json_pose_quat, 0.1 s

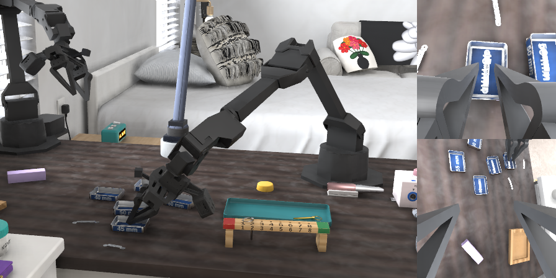R 313 -146 945, 34 46 -82, 92 0 39, 66. L 517 74 741, 9 -60 -80, -99 -16 1, 19. Camera 1508 486 1203, -93 -24 -26, -26 97 2
{"right": {"position": [0.313, -0.146, 0.945], "rotation": [0.030, -0.640, -0.707, -0.301], "gripper": 0.066}, "left": {"position": [0.517, 0.074, 0.741], "rotation": [0.211, 0.723, -0.613, 0.240], "gripper": 0.019}}

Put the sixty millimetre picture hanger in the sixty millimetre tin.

{"right": {"rotation": [0.029, -0.639, -0.707, -0.301]}, "left": {"position": [0.516, 0.072, 0.732], "rotation": [0.209, 0.721, -0.616, 0.239]}}
